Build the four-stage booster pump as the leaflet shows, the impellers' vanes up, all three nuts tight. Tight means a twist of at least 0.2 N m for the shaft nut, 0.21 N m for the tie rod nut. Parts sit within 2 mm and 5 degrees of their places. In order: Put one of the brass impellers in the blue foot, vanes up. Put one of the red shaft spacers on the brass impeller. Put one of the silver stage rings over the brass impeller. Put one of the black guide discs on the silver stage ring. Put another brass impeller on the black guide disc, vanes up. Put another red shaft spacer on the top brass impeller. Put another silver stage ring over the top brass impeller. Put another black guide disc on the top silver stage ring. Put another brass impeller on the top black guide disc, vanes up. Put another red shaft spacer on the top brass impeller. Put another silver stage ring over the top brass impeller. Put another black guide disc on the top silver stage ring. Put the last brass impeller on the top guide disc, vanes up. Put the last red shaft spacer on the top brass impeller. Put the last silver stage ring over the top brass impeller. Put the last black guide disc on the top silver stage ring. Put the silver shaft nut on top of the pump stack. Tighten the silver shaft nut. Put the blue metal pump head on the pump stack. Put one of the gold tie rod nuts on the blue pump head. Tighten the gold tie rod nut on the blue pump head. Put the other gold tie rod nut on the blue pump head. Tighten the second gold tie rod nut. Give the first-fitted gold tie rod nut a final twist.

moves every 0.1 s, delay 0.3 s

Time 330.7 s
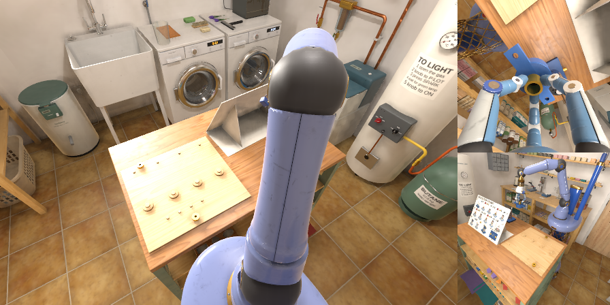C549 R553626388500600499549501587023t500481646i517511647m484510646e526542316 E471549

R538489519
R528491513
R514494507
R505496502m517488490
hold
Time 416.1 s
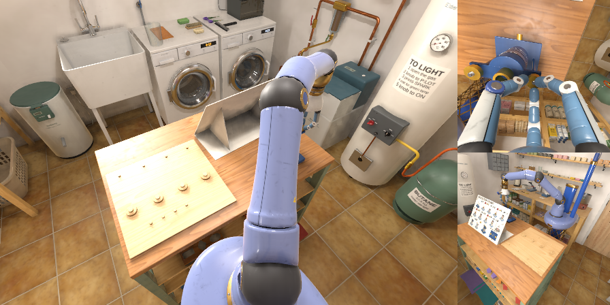C549 R571644412500600501600500495014t500483647i511505645m487509647e525569346 E471549

R500510501498558501500i519515509m501497500
R500510501498559501500i520515509
R500511500499559501500i520515508
R500510500499555501500i520516508
R500505500499535501500i521516508
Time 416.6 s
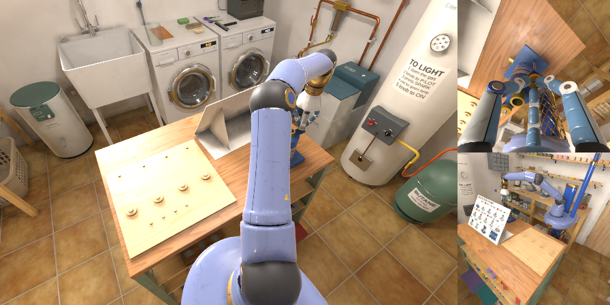C549 R571644412501600501547500412013t500485647i511506645m486508647e521573348 E471549

R501500499499510501500i520517508
R501500498500480501500i520517508m501500500
R501501499501457501500i509507503m500501500e504497498
R500499500501445500500i490491496
R499499501500443500500i484487494
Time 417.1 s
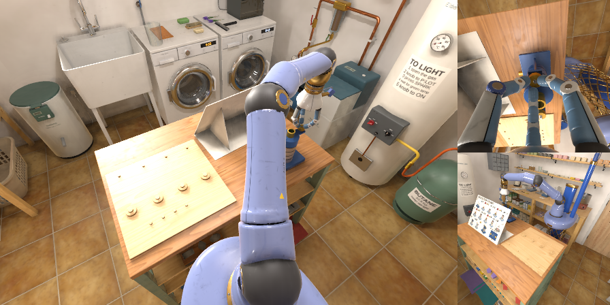C549 R571643412501600500492500400024t500485647i525517652m487506647e520574348 E471549

R500499500500443499500
R501500500501443500500i493495497
R500500500501442500500i497498498
R501500500501442500500
R500500499500443499500
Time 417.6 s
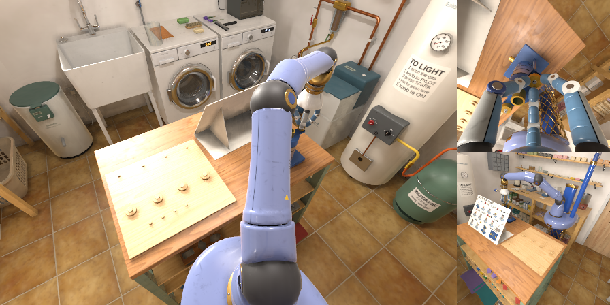C549 R571643412500600500579500438016t500485647i515509648m487507647e523570346 E471549

R500500499500443499500
R500500500500443500500
R500499500500442500500
R500499500500442500500
R500500500500443500500
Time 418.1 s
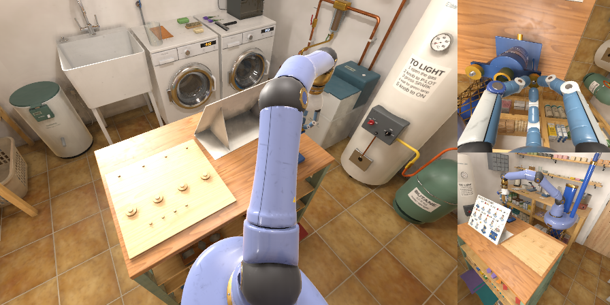C549 R571643412501600500593499537014t500485647i513508646m487507647e528567344 E471549

R501500500501443500500e507497497
R501500500501443500500
R500500500500443500500
R500500500500443499500
R500500500500443499500
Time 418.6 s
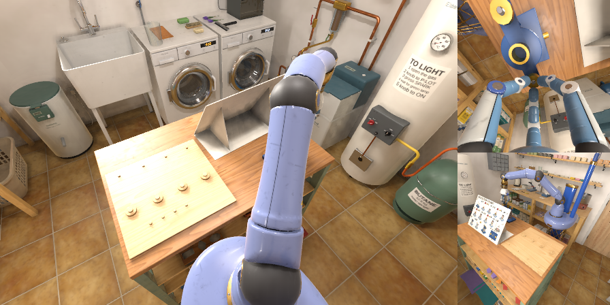C549 R571643412500600501515499599014t500485647i513508646m487507647e532565341 E471549

R499499499500442500500
R500499500500442500500
R501500500501443500500
R500500500501443500500
R500500500500443500500
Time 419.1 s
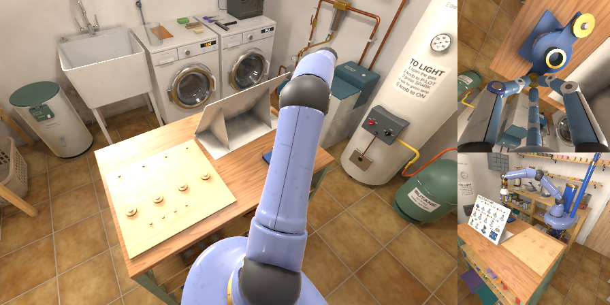C549 R571643412500600500422500563014t500485647i513508646m487507647e537564339 E471549

R500500500500443499500
R500500500501446499500
R500499500501465500500
hold
hold
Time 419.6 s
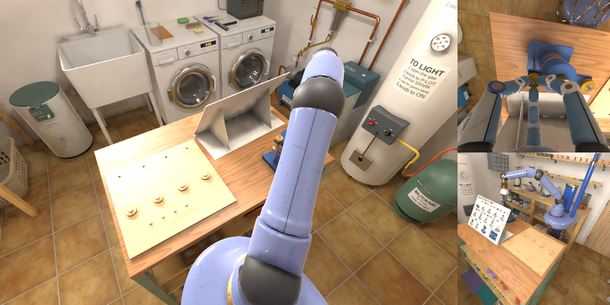C549 R571643412500600500406500465014t500485647i513508646m487507647e542564337 E471549

hold
R500506499
R500511499500504500500
R500510500499523500500
R501509500499544500500m499502502
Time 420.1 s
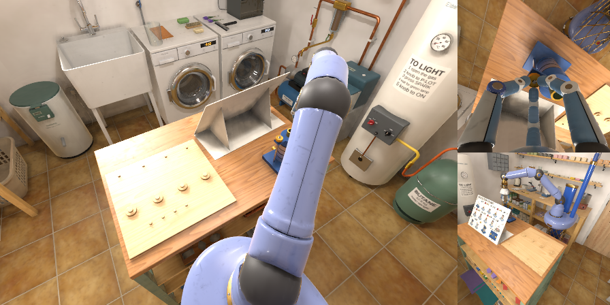C549 R571643412500600501416500446014t500485647i513508646m487507647e543564337 E471549

R501509500499555500500i499500500
R501509500499558500500i498500500m497501503
R501509500498559501500
R501509500498559501500i498501500m496502503e487505508
R500509499498558501500i497501500m495502504
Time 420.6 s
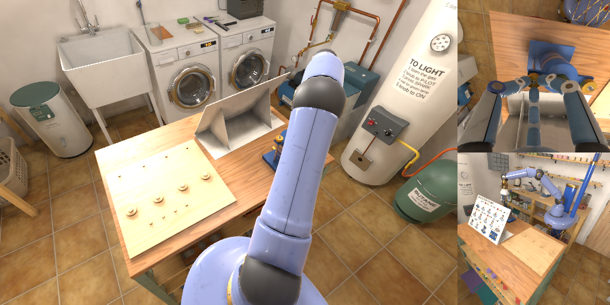C549 R571644412500600501400500505013t500485646i514507646m489507645e540564339 E471549

R500509499499558501500
R500509499499558501500
R499510500498558501500m494502504
R499510500498558501500m494502505
R499510500498559501500m493503505
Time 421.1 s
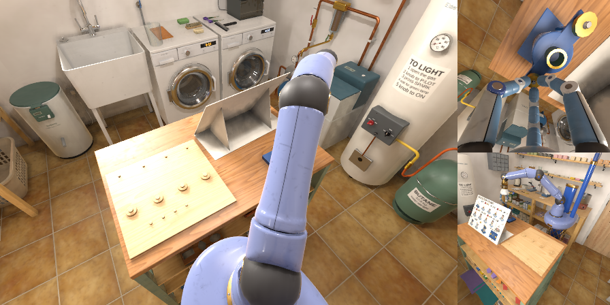C549 R571644412500600502455498589013t500485646i513508647m489507645e534565341 E471549

R499510500498559502500t500499501
R499510500499558502500m492503505
R498511500499558501500
R498511500499558501500m491504506
R498511501499558502500m490504506e489510508
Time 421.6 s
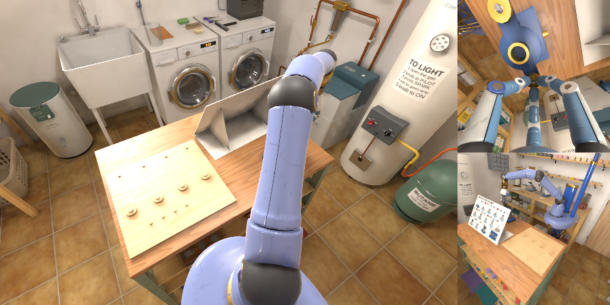C549 R571644412501600501554499584012t500485647i513508647m489506645e530567343 E471549

R498511501499559502500
R498511502499558502500m489504506
R498511502500558501500i499499500m488505506
R498511502500558501500
R498512502500559501500t500500499i501499499m488505506
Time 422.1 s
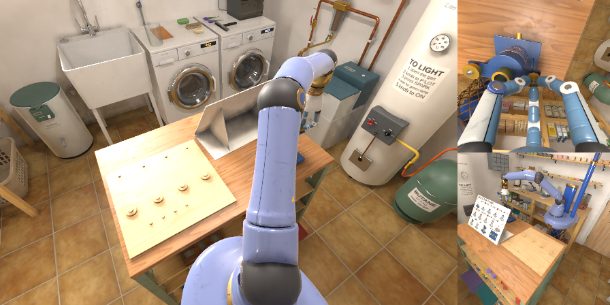C549 R572644412501600500600499495012t500485647i512508647m490507645e525570346 E471549

R498512502500559501500m487505506
R498512502500558501500m486505506
R499512503499558501500i500499500m486506507
R499510503499554500500m485506507e491513507
R499505503500535500500m484506507
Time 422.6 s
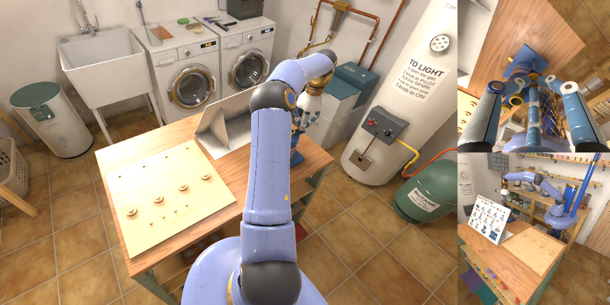C549 R571644412500600500546500411013t500485646i513508646m490507645e521573348 E471549

R499500502500511500500m484506507
R499499501500480500500m483506507
R499500501501456499500m491503503
R500499500501445499500m507497497
R500500500501443500500m511496495
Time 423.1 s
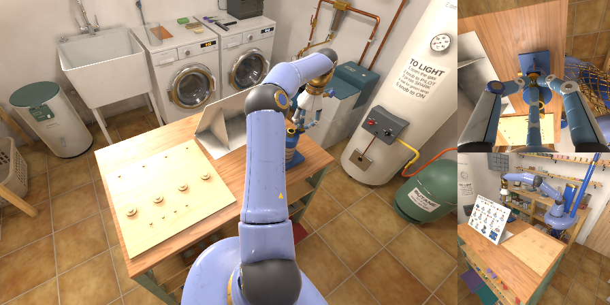C549 R571643412500600500491500400019t500485646i513507646m480510650e520575349 E471549

R500500500501442500500i498499499m510496495
R500500500501442500500
R500500500500443500500m502499499e505497497
R500500500500443499500m501500500
R500500500500443500500
